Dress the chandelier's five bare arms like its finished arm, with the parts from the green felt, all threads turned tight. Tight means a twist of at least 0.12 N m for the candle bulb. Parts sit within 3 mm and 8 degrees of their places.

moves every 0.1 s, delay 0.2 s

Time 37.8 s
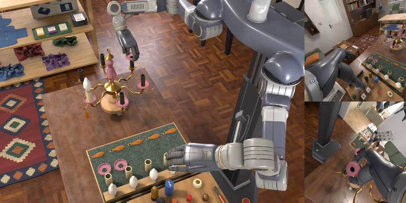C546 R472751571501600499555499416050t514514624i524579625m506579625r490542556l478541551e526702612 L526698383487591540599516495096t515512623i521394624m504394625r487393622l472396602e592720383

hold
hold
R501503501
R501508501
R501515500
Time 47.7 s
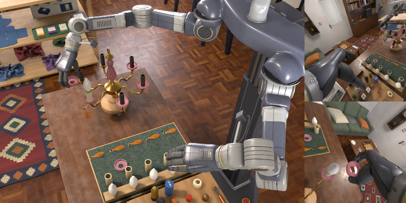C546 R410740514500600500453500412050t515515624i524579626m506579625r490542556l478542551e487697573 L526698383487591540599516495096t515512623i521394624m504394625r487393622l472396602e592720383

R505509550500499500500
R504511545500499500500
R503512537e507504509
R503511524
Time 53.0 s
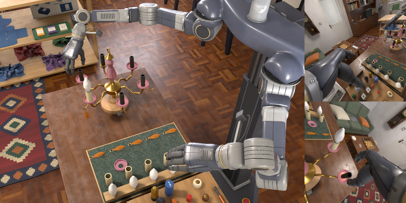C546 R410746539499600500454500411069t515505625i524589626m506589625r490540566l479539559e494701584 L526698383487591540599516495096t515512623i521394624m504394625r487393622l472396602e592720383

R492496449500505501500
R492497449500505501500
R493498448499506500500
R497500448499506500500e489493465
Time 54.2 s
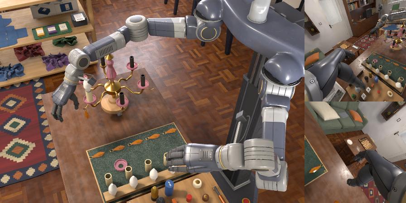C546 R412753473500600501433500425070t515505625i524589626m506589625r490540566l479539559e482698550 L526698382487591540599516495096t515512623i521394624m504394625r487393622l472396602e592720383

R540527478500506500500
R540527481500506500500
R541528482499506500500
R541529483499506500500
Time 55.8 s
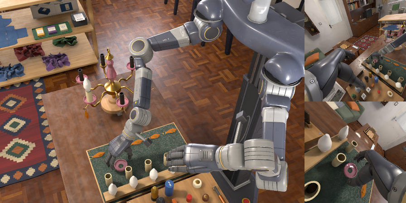C546 R465796445500600500416500445070t515505625i524589626m506589625r490540566l479539559e486715533 L526698382487591540599516495096t515512623i521394624m504394625r487393622l472396602e592720383

hold
R499499502
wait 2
R501500501
hold
R501500501
R501505501
R500511501t500503500i500497500m500496500
R500513501t500511500i500489500m500488500
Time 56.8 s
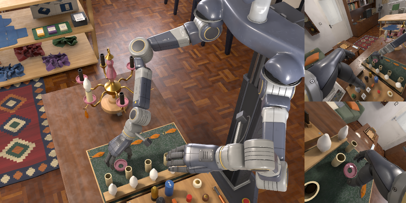C546 R464796445500600500416500445070t515505625i524589626m506589625r490540566l479539559e486715533 L526698382487591540599516495096t515512623i521394624m504394625r487393622l472396602e592720383

R500512501t500511500i500489500
R501507501t500503500i500499500m500499500
Rt500508499i500498499m500497499r500501498l500501498
Rt501514498i499495499m500494498r500500497l501500497
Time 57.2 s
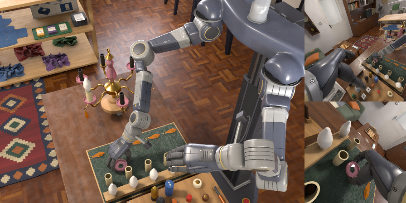C546 R464802445500600500416500445053t515513625i524580626m506580626r490540566l479539559e488718532 L526698382487591540599516495096t515512623i521394624m504394625r487393622l472396602e592720383

Rr500500497l501501497
Rt501514498i499492500m500491499r500500497l501501498
Rr500500497l500500498
R500499502r500500497l500500498
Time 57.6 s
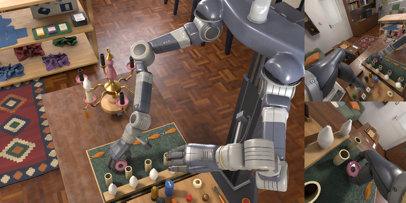C546 R464802445500600500416500445050t515515624i524580625m506580625r490540563l479539557e488719532 L526698382487591540599516495096t515512623i521394624m504394625r487393622l472396602e592720383

R500494502t500514498r500500497l500500498e498494500
R498486503e496490502
R492476508r500501497l500501498e494485510
R485468514500498500500e492481518
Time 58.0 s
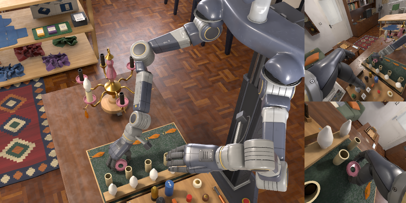C546 R464801445500600500416500445050t515515624i524579626m506580625r490540560l479540554e488718532 L526698382487591540599516495096t515512623i521394624m504394625r487393622l472396602e592720383

R478464520500496500500e491477524
R474464524500495499500r499501499l500501499e492474526
R471464525500494499500
R470465525500494500500
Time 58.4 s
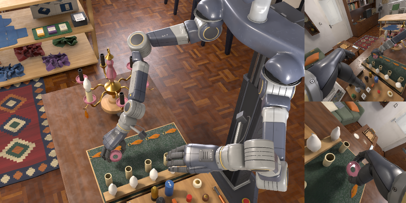C546 R457789450499600500418500443050t515515624i524579626m506580625r491541557l479541552e484709540 L526698382487591540599516495096t515512623i521394624m504394625r487393622l472396602e592720383

R470466526500494500500r500502499
R470467527500494500500e500480521
R469468527499493500500
R469468527500493500500
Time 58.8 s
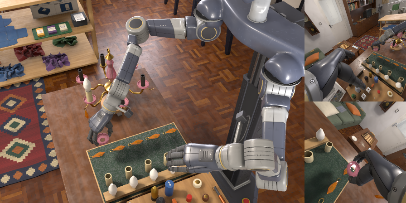C546 R444773461500600500424500436050t515515624i524579626m506580625r490542556l478542551e483699552 L526698382487591540599516495096t515512623i521394624m504394625r487393622l472396602e592720383

R469468527500493500500
R470469528500493500500
R471470531500493500500
R472470533500492500500e501497506
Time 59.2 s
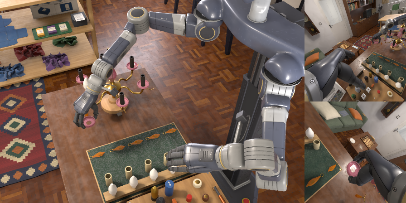C546 R430759473500600500431500428050t515515624i524579626m506580625r490543556l478542551e484694561 L526698382487591540599516495096t515512623i521394624m504394625r487393622l472396602e592720383

R475472535500492500500e501495505
R478473538500492500500
R482476542500492501500
R486479545501493501500
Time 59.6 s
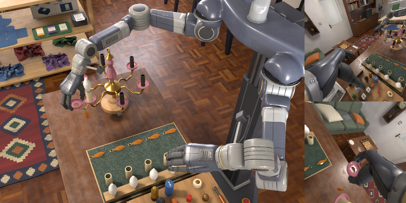C546 R417746487500600500439500421050t515515624i524579626m506580625r490543556l478542551e485693565 L526698382487591540599516495096t515512623i521394624m504394625r487393622l472396602e592720383

R491482548501493500500e503495510
R496486550500493500500e505496514
R503492551500493500500e508501519
R509497551500492500500e509502521
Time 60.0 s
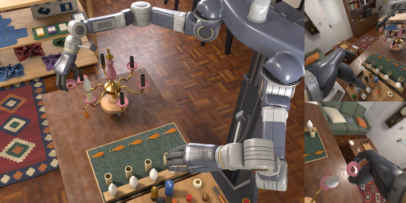C546 R409737507500600500449500414050t515515624i524579626m506580625r490543556l478542551e486692571 L526698383487591540599516495096t515512623i521394624m504394625r487393622l472396602e592720383

R514500550500492500500
R519504549500493499500
R522507547500494499500
R523508546501494500500
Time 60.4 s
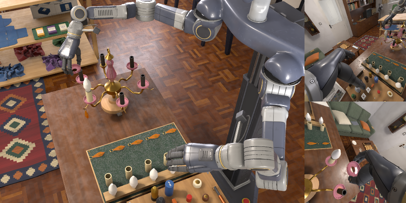C546 R412735529499600500459499409050t515515624i524579626m506580625r490543556l478542551e492693582 L526698383487591540599516495096t515512623i521394624m504394625r487393622l472396602e592720383

R524509545501493500500e520507523
R524510545500493499500e519504520
R523512545500494499500e518507517
R522512544500495500500e518507516
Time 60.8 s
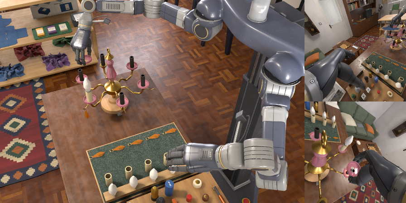C546 R422738550499600500469500405050t515515624i524579626m506580625r490543556l478542551e501697594 L526698383487591540599516495096t515512623i521394624m504394625r487393622l472396602e592720383

R521513540500495500500
R519514534500496499500
R513512522
R507509512501499500500
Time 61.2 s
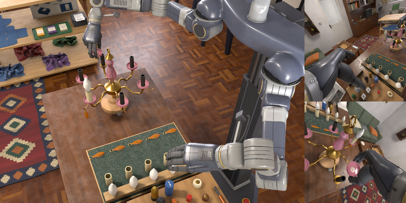C546 R431744570499600500477499403050t515515624i524579626m506580625r490543556l478542551e509700602 L526698383487591540599516495096t515512623i521394624m504394625r487393622l472396602e592720383

R503505504
R502501501
hold
hold
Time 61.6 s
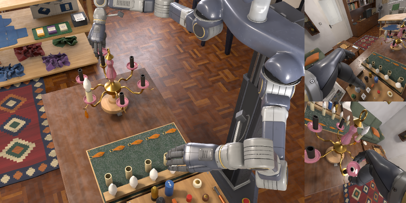C546 R434749576500600500479500402050t515515624i524579626m506580625r490543556l478542551e512702604 L526698383487591540599516495096t515512623i521394624m504394625r487393622l472396602e592720383

hold
hold
R501499499
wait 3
R502501499
R502503498500500501500
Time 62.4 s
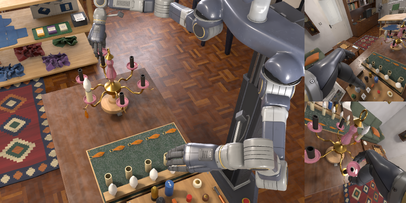C546 R434749576500600500479500402050t515515624i524579626m506580625r490543556l478542551e512702604 L526698383487591540599516495096t515512623i521394624m504394625r487393622l472396602e592720383

R502503498
R502503499
R501504500
R501504500
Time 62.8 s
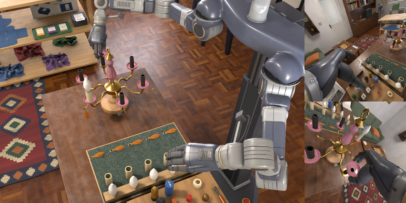C546 R435750576499600500479500402050t515515624i524579626m506580625r490543556l478542551e513703604 L526698383487591540599516495096t515512623i521394624m504394625r487393622l472396602e592720383

hold
hold
hold
R500500501
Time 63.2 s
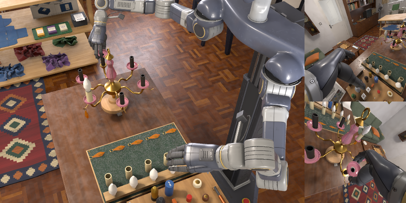C546 R435751576499600500479500402050t515515624i524579626m506580625r490543556l478542551e513704604 L526698383487591540598516495096t515512623i521394624m504394625r487393622l472396602e592720383

R500497502
hold
R501500501
R502503500
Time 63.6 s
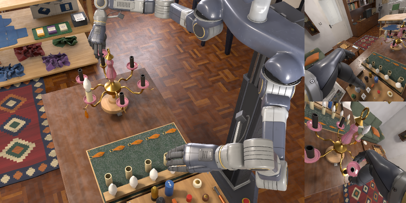C546 R434750576499600500479500402050t515515624i524579626m506580625r490543556l478542551e513704604 L526698383487591540599516495096t515512623i521394624m504394625r487393622l472396602e592720383

R502503500
hold
R501500500
hold
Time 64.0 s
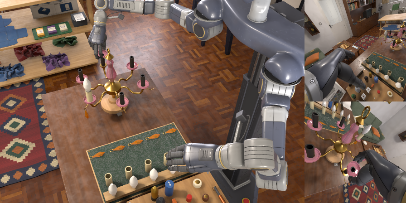C546 R434751576499600500479500402050t515515624i524579626m506580625r490543556l478542551e513704604 L526698383487591540599516495096t515512623i521394624m504394625r487393622l472396602e592720383

hold
R501503500e499499499
R502508500e499499500
R502515500e499507498
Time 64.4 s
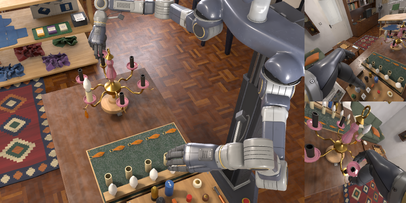C546 R434752576499600500479500402050t515515624i524579626m506580625r490543556l478542551e513704604 L526698383487591540599516495096t515512623i521394624m504394625r487393622l472396602e592720383

R501520500e499512496
R501522499e498510496
R501522500t501511499i500495499m500494498
R501516500t500504500i500498500m500498500
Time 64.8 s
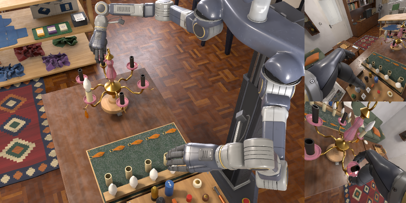C546 R434760576499600500479500402050t515515624i524579626m506580625r490543556l478542551e513707603 L526698383487591540599516495096t515512623i521394624m504394625r487393622l472396602e592720383

R501510500t500499500i500501500m500501500
R501504500t500498500i500502500m500502500
Rt500497500i500503500m500503500
Rt500496500i500504500m500504500
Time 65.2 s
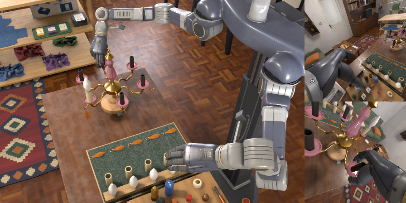C546 R434766576499600500479500402053t515513624i524580626m506581626r490543556l478542551e513710602 L526698383487591540599516495096t515512623i521394624m504394625r487393622l472396602e592720383

Rt500494500i500506500m500506500r500498503l501498502
Rr500499503l500499503
Rr500498506l500498506
R502498500r500499504
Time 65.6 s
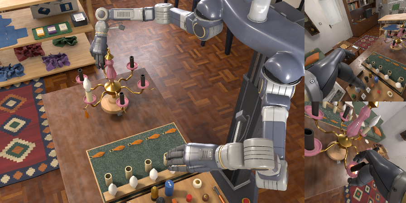C546 R434766576499600500479500402063t515508624i524586626m506586625r490542558l479541552e513710602 L526698383487591540599516495096t515512623i521394624m504394625r487393622l472396602e592720383

R502493500l500500503
R501485500r500500502l501500502
R501474500r500500502
R502464500t500505500i500496500m500496500r500499504l501499502e499481505
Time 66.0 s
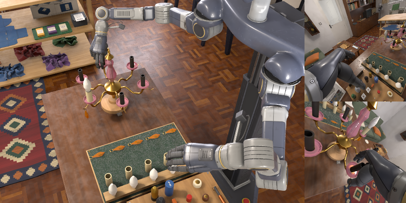C546 R434764576499600500479500402066t515506624i524587626m506588625r490541562l478540558e513710602 L526698383487591540599516495096t515512623i521394624m504394625r487393622l472396602e592720383

R502457499t500512500i500489500m500488500
R503454499t500512500i500489500m500488500
R507452497500497500500t500502500i500499500m500499500
R513452494500493500500t501507499i499497499m500498499r500501498l500501498e501475503
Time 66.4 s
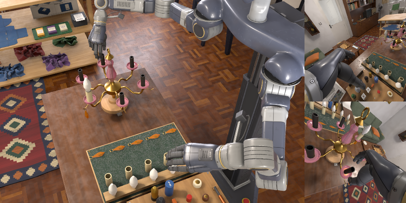C546 R435748576499600500479500402051t515514624i524580626m506580626r490540566l479539560e513703604 L526698383487591540599516495096t515512623i521394624m504394625r487393622l472396602e592720383

R523457487500491500500t500499500i500499500m500499500r500501500l500501500
R533465483500490499500t500504500i500495500m500495500r500500499l500500499
R541476479500490499500t500501500i500498500m500498500r500500501l500500501
R545486476500489500500t500505500i500498500m500498500e522502512
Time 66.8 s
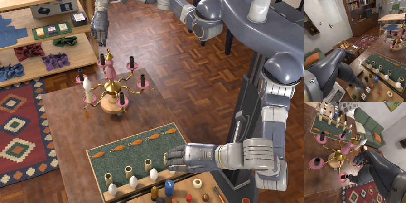C546 R442728572499600501490500401043t515518624i524576625m506577625r490541566l479539559e515693607 L526698383487591540599516494096t515512623i521394624m504394625r487393622l472396602e592720383

R547496476499488500500t500500501e521503511
R547503475499488499500t500499500
R547507475499488499500
R546510475499488499500e515512505
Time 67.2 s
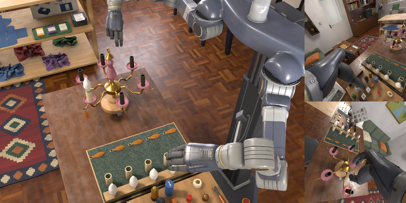C546 R462723562498600501507501400039t515520625i524574625m506574625r490540566l479539560e524693612 L526698383487591540599516495096t515512623i521394624m504394625r487393622l472396602e592720383

R545513473499488499500e512511503
R544514471499487499500e509512502
R542515470500487500500e503513499
R539516468500487500500e499513498
